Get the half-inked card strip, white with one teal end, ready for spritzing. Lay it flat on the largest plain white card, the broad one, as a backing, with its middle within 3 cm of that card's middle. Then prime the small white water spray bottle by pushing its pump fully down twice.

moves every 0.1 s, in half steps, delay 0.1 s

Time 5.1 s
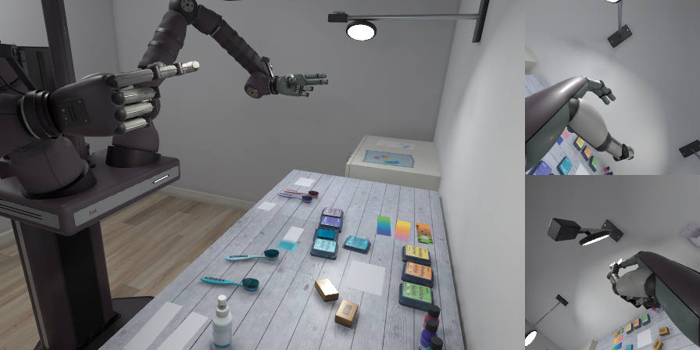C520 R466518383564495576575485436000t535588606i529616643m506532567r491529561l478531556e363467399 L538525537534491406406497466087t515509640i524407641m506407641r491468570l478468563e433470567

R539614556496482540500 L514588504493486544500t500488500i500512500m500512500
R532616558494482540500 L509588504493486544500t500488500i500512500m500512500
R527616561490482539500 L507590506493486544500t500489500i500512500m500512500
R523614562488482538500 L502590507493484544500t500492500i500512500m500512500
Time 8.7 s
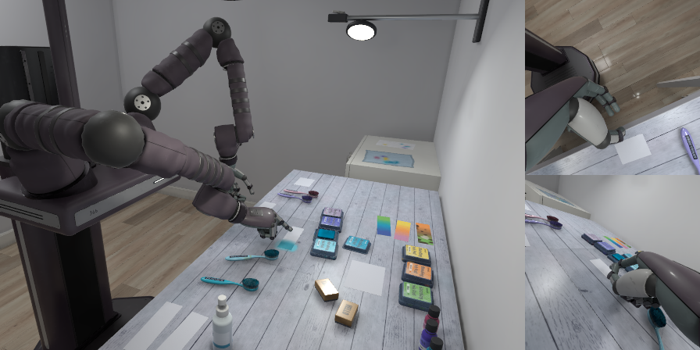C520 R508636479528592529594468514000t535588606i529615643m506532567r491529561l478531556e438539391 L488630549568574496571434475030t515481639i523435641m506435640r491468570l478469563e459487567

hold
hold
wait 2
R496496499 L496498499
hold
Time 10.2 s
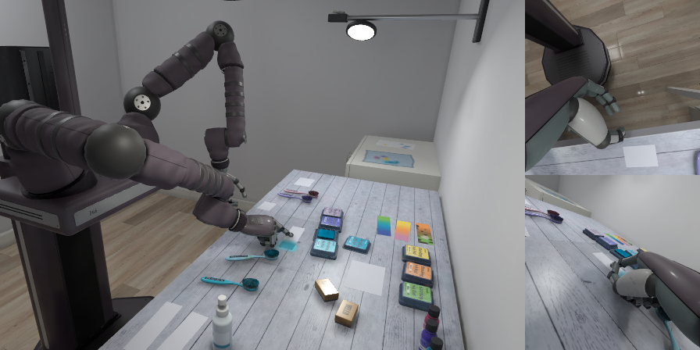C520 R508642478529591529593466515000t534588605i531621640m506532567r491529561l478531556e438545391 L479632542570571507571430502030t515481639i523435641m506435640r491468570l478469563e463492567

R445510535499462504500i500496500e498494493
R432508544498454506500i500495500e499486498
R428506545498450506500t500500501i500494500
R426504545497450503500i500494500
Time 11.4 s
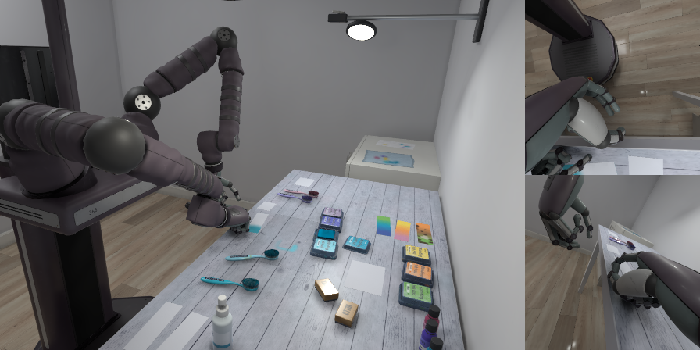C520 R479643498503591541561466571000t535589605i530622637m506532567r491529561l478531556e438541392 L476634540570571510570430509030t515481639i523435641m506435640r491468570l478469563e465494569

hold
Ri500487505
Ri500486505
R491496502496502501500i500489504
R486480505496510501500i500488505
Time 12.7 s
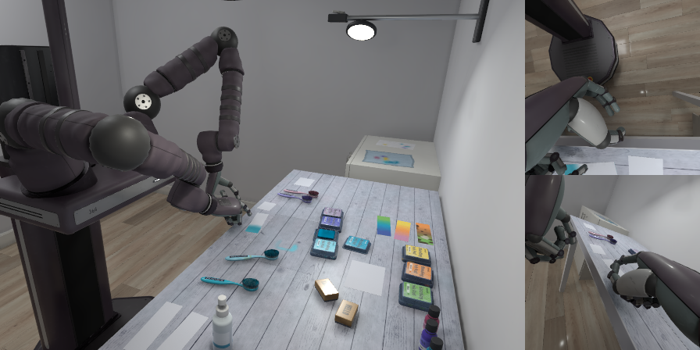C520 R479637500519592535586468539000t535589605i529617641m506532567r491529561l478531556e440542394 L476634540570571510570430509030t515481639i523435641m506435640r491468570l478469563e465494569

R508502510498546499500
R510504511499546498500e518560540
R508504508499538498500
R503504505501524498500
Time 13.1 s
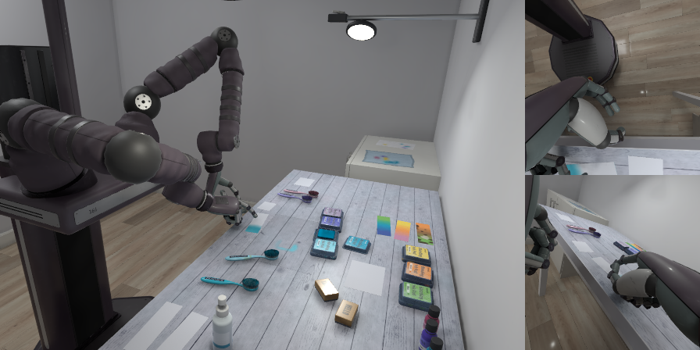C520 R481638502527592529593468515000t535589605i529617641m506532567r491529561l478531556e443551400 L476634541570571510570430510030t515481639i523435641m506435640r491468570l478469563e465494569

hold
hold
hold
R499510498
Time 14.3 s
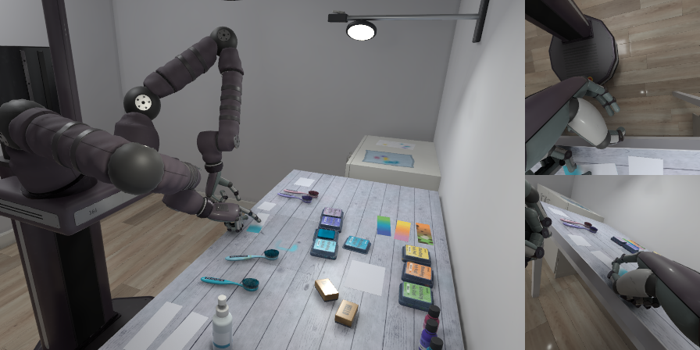C520 R481643501527591531592466519000t535589605i530625637m506532567r491529561l478531556e442553399 L476634540570571510570430509030t515481639i523435641m506435640r491468570l478469563e465494569

R475504491499462504500i499489504
R476504489497460503500i499488504
R476506489497460503500
R476506489497460503500i498488504
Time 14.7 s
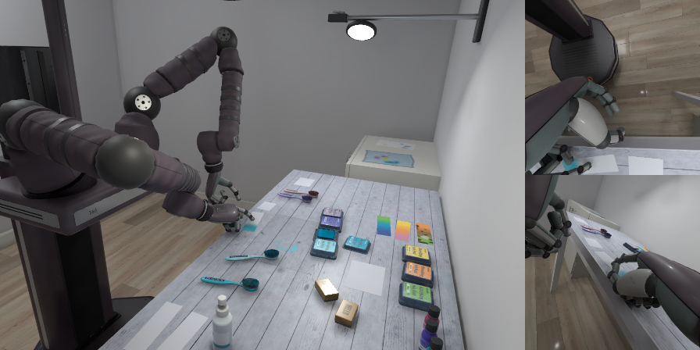C520 R478643500520591535585466539000t535589605i531623638m506532567r491529561l478531556e440548394 L476634540570571510570430509030t515481639i523435641m506435640r491468570l478469563e465494569

R478506490499462504500
R481506493498472506500
hold
Ri498488505
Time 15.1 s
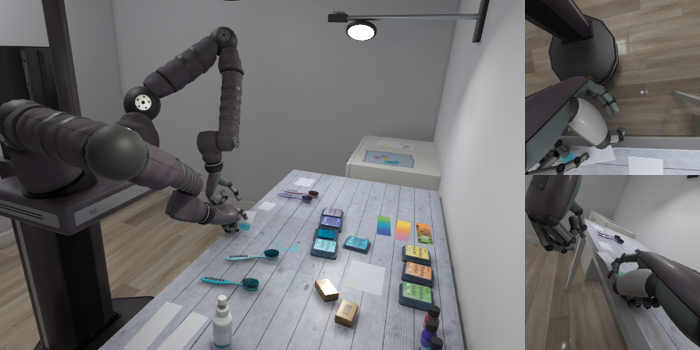C520 R475643499514591539578466553000t535589605i529622638m506532567r491529561l478531556e438544392 L476634540570571510570430509030t515481639i523435641m506435640r491468570l478469563e465494569

R492506500497498503500i499488505
Ri499487505
Ri499484506
Ri499483506
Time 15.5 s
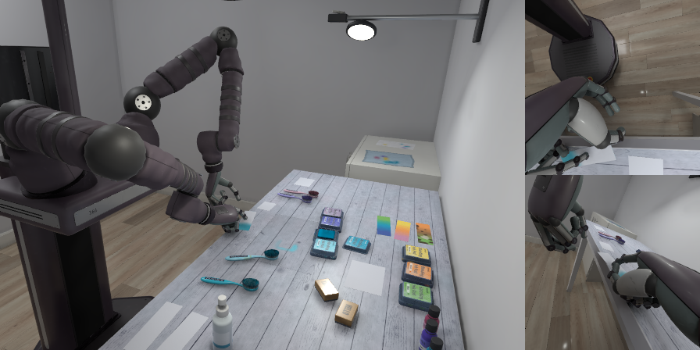C520 R475642499514591539578465553000t535589605i529622639m506532567r491529561l478531556e438544391 L476634540570571510570430509030t515481639i523435641m506435640r491468570l478469563e465494569

R490506499i500482506
R484508500i500482506
R477508500i500481506
R475508500i499481506
R477508500
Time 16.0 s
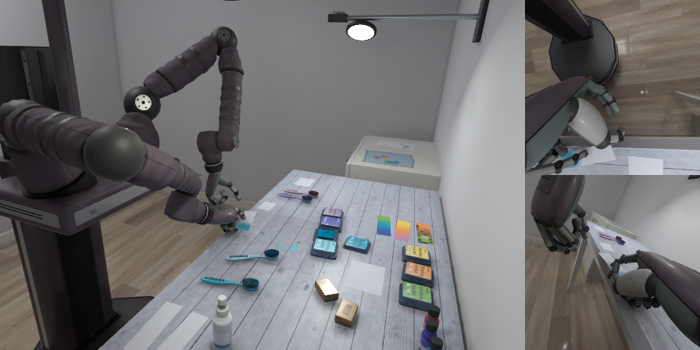C520 R473642499514591539578465553000t535589605i530620640m506532567r491529561l478531556e438545391 L476634540570571510570430509030t515481639i523435641m506435640r491468570l478469563e465494569

Ri498481505
R488510499
Ri497481505
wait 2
R493490504495506505500i497481505
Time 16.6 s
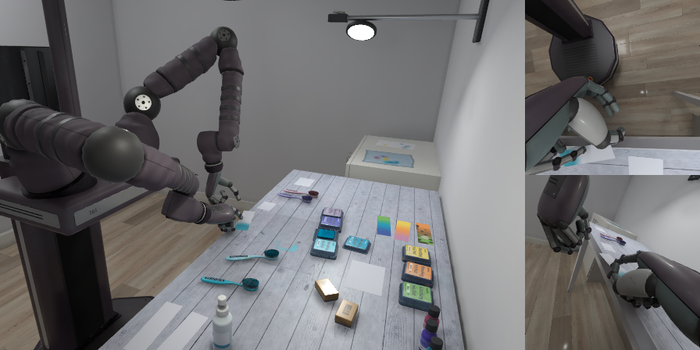C520 R472642499514591539577465553000t535589605i530618640m506532567r491529561l478531556e438545390 L476634540570571510570430509030t515481639i523435641m506435640r491468570l478469563e465494569

R496474509495514505500
R499472512495526505500e518482527
R503482511497534503500i497488503
R501492513498538501500i498493502
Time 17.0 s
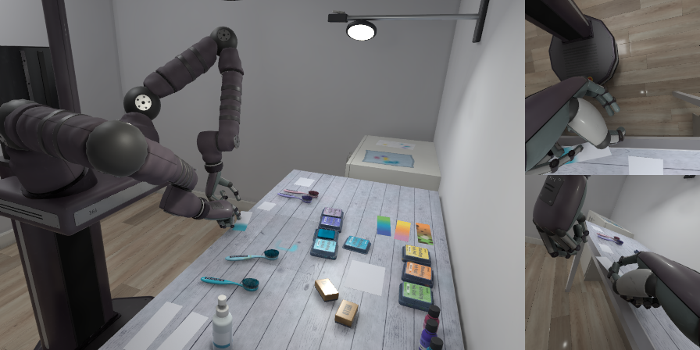C520 R472639500516591537581466548000t535589605i528604644m506532567r491529561l478531556e439543393 L476634540570571510570430509030t515481639i523435641m506435640r491468570l478469563e465494569

R499498510498538501500i499497501
R497506510498536499500i500501500
R498514508500534500500i500503499
R498526508500526500500i501505499
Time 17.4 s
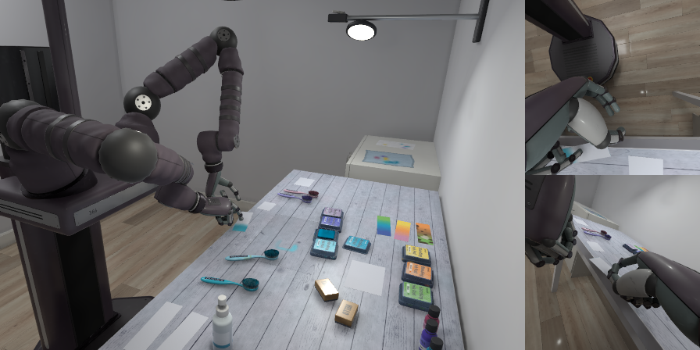C520 R473639502523592532591468527000t535588606i527602645m506532567r491529561l478531556e442550398 L476634540570571510570430509030t515481639i523435641m506435640r491468570l478469563e464494569

R497532505500516500500i500505499
R493528504498508501500i500502499
R485520502i499502499e501522504
R481512501i498500500
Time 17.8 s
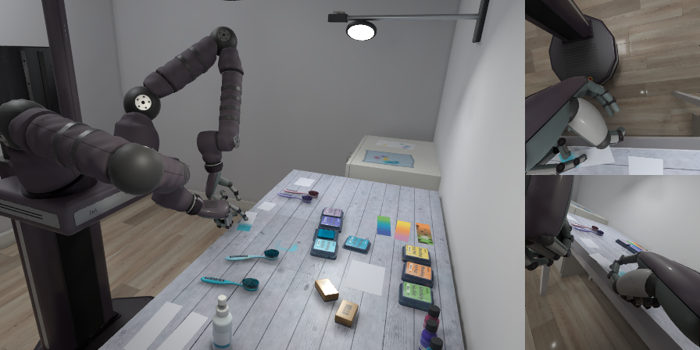C520 R473642503528591530592466517000t535588606i530617640m506532567r491529561l478531556e443556401 L476634540570571510570430509030t515481639i523435641m506435640r491468570l478469563e465494569

R481510503
R485506502
Ri499493503
hold
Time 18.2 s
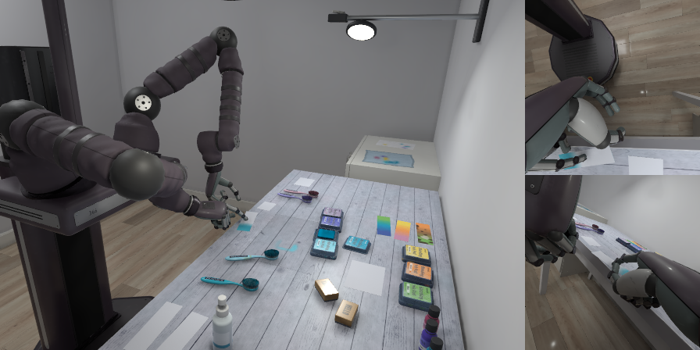C520 R471643504528591529593466517000t535588606i529624637m506532567r491529561l478531556e443558401 L476634540570571510570430509030t515481639i523435641m506435640r491468570l478469563e464494569

Ri500490504
Ri500489504
Ri500488505
R486496496499490502500i499487505
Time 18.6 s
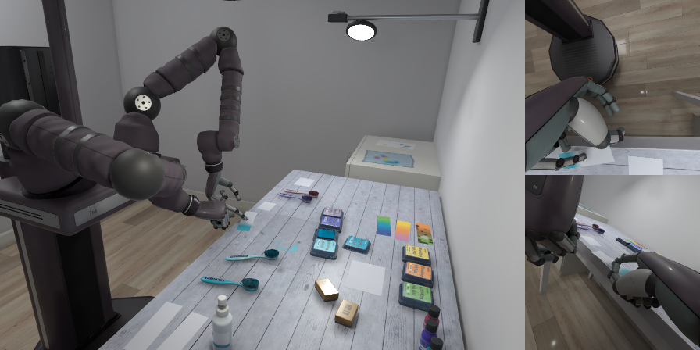C520 R471642504528591529593466517000t535588606i530623638m506532567r491529561l478531556e443558401 L476634541570571510570430509030t515481639i523435641m506435640r491468570l478469563e464494569

R473480491499476502500i499487505
R466466487499468504500i499486505
R474456487499472504500i499489503
R486458492499480502500i499496501
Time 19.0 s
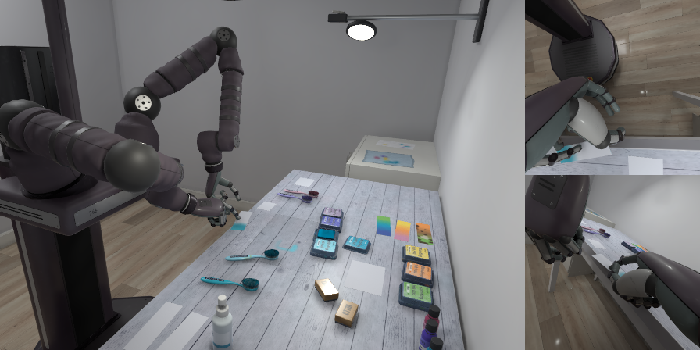C520 R466638503523592533590467530000t535589606i529609643m506532567r491529561l478531556e442549397 L476634540570571510570430509030t515481639i523435641m506435640r491468570l478469563e464494569

Ri500507498
Ri501509497
Ri501508497
R499498498
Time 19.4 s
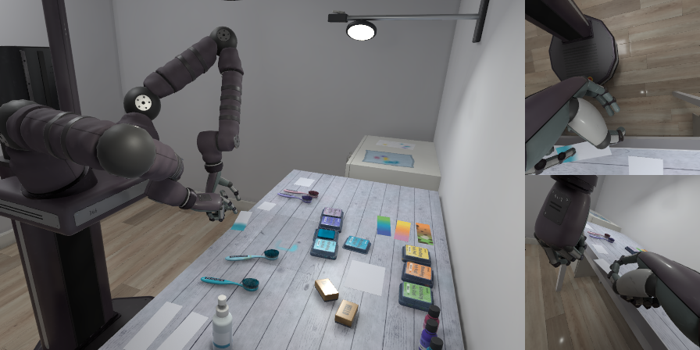C520 R466635502521592534588468534000t535589606i530616640m506532567r491529561l478531556e441545396 L476634540570571510570430509030t515481639i523435641m506435640r491468570l478469563e464494569

hold
hold
hold
R500470492e494478490
R502442478500502500500e483448477
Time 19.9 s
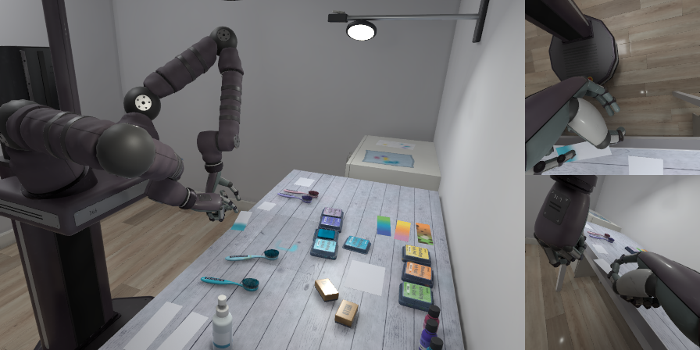C520 R466634502521592534588468534000t535589606i530618640m506532567r491529561l478531556e441544395 L476634540570571510570430509030t515481639i523435641m506435640r491468570l478469563e464494569

R508426446498508499500e468422458 L500500494501504498500
R508428413498512499500e446412438 L501500488501506498500
R513436388498516499500e427410425 L503500482500510500500
R514442376498518499500e416410428 L504500478500512500500
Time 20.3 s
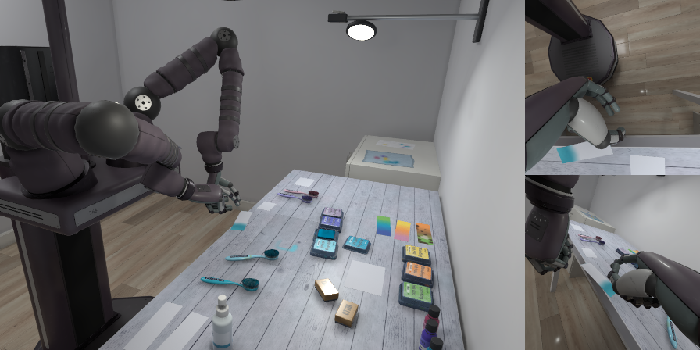C520 R468622490523592531590468529000t535589606i530618640m506532567r491529561l478531556e433530386 L476634539570571508570429507030t515481639i523435641m506435640r491468570l478469563e465494568

R515446372496520501500e408410432 L507502473500516500500
R515448372496520501500 L511502466500520500500
R516450370496518501500 L512502462500522500500
R516454370496516499500 L513502460500524500500
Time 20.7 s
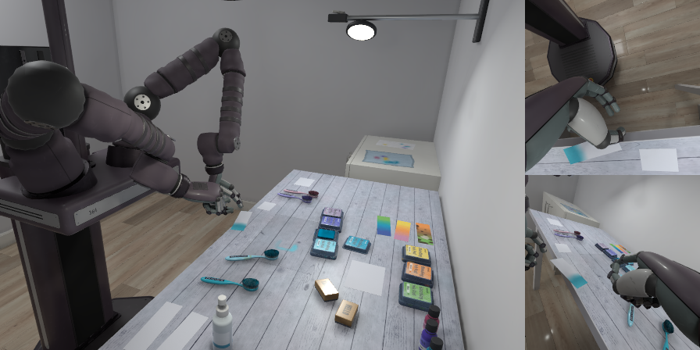C520 R471613468526593527593468519000t535589606i530618640m506532567r491529561l478531556e417515376 L478634533571571500571429500030t515481639i523435641m506435640r491468570l478469563e468495565

R516458370496516499500e391420467 L513502460500524500500
R516460370496516499500 L514502462500522500500
R516462368498516499500 L516502469500518500500
R517462366498516499500 L516502477500512500500
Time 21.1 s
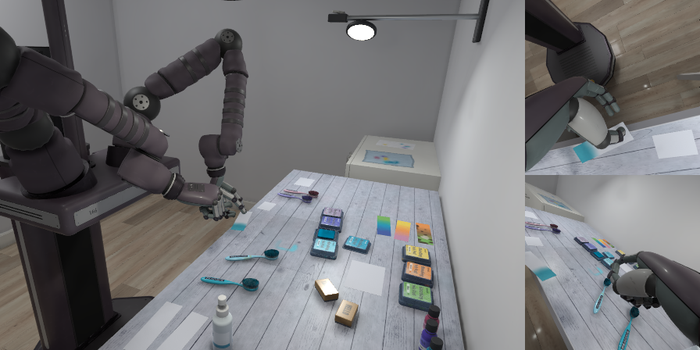C520 R474606445529593522594468511000t535589606i530618640m506532567r491529561l478531556e399502371 L481635526570571491570430490030t515481639i523435641m506435640r491468570l478469563e470496561

R517464366498516499500 L518502486500508500500
R517464366496516499500 L519502491
R516464368496516499500e429458510 L514500493
R518462368496516499500e437464510
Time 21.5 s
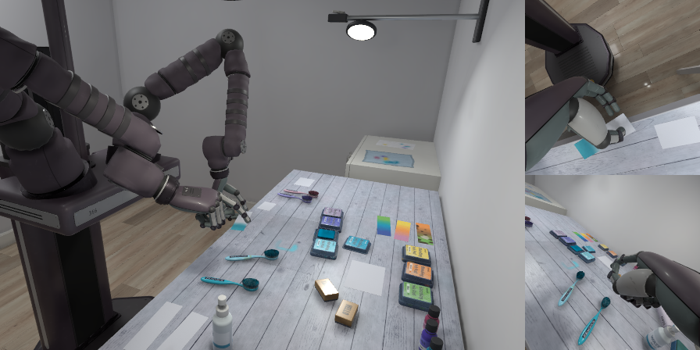C520 R477601425531593519595468504000t535589606i530618640m506532567r491529561l478531556e387494372 L484636524569571489570430488030t515481639i523435641m506435640r491468570l478469563e471496560

R516462368498516501500e446470510
R516462368498516501500e455472513
R516464368498516499500e463478513
R518464368496516499500e474482512
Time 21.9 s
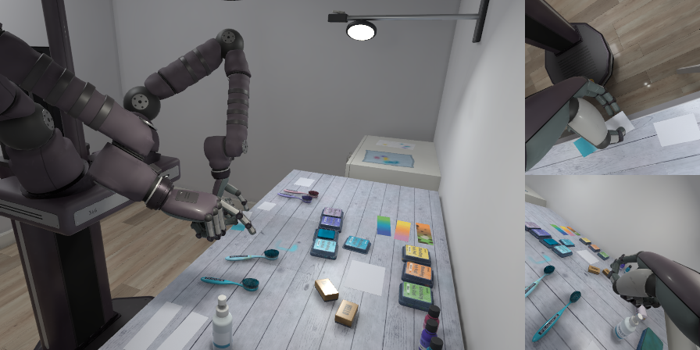C520 R480595402532594515595468495000t535589606i530618640m506532567r491529561l478531556e377488374 L484636524569571489570430488030t515481639i523435641m506435640r491468570l478469563e471496559

R519464366496516499500e480486511
R517464374496514499500e489488510
R509474409e494492507
Re499496502
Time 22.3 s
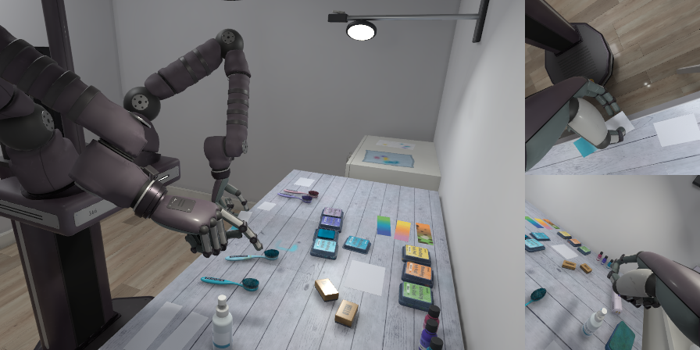C520 R484589378534594510594468487000t535589606i530618640m506532567r491529561l478531556e373485376 L484635524569571489570430488030t515481639i523435641m506435640r491468570l478469563e471496559

hold
hold
hold
hold
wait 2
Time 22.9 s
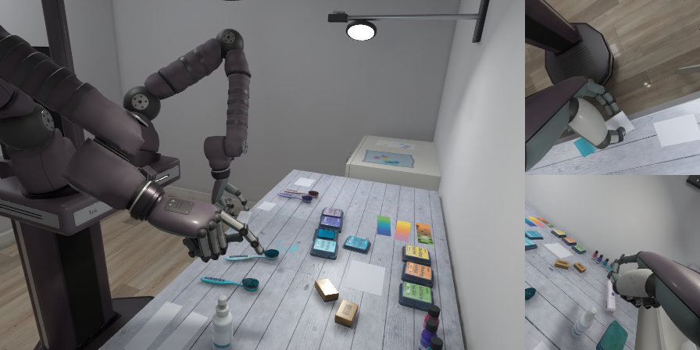C520 R484588376534594509594468487000t535589606i530618640m506532567r491529561l478531556e373485376 L484636524569571489570430488030t515481639i523435641m506435640r491468570l478469563e471496559

R499500504
hold
hold
R498498501500502500500
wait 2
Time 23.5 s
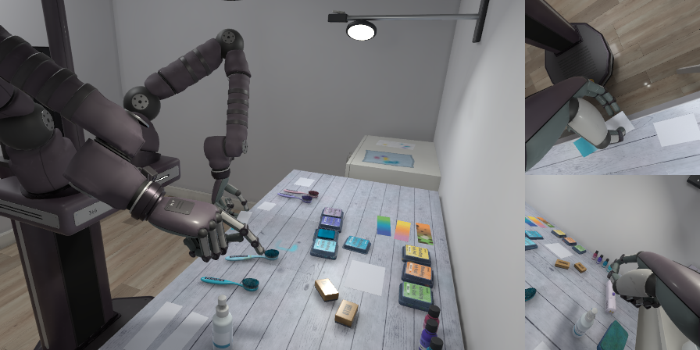C520 R484589377534594509594468486000t535589606i530618640m506532567r491529561l478531556e373485376 L484636524569571489570430488030t515481639i523435641m506435640r491468570l478469563e471496559

Lt500496500i500505500m500505500
hold
Lt500496500i500505500m500505500
Lt500497501i500505500m500505500
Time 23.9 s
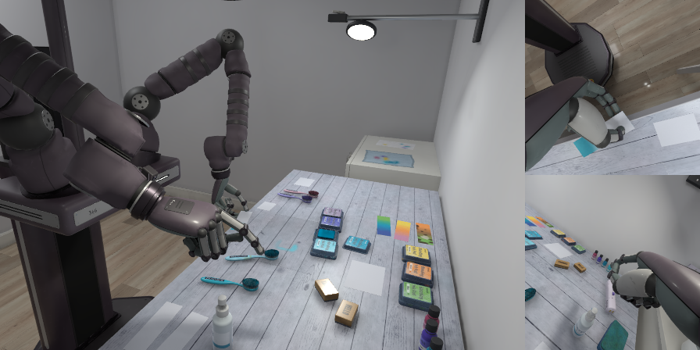C520 R484589377534594509594468486000t535589606i530618640m506532567r491529561l478531556e373485376 L484636524569571489570430488022t515477639i523440641m506440640r491468570l478469563e471496559

Lt500497500i500505500m500505500
Lt500496500i500505500m500505500
Lt500495500i500505500m500505500
Li500505500m500505500
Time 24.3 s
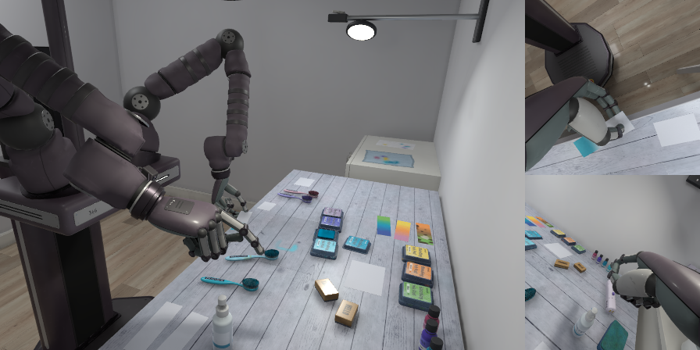C520 R484589377534594509594468486000t535589606i530618640m506532567r491529561l478531556e373485376 L484636524569571489570430488013t515473639i523446641m506446641r491468570l478469563e471496559

Lt499496500i500505500m500505500
Lt499495500i500505500m500505500
Lt500495500i500505500m500505500
Lt500499500i500501500m500501500
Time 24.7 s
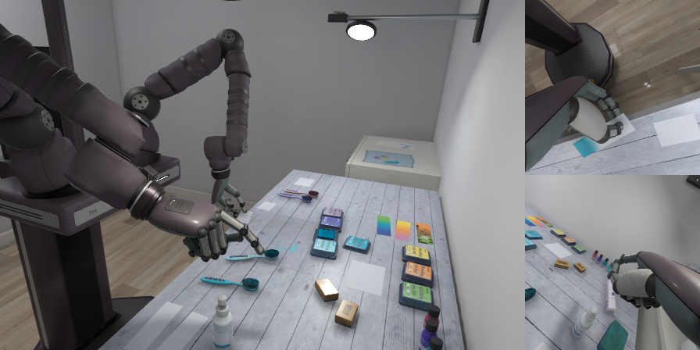C520 R484589377534594509594468486000t535589606i530618640m506532567r491529561l478531556e373485376 L484636524569571489570430488002t515468640i524452641m506452641r491468570l478469563e471496559

Lt501496498i499502498m500502498r500500499l500500499
Lt501492497i499503497m500503497r500500496l500500497
L499498502t501490497i499504498m499505497
L498484501m499504498r500500496l500500497
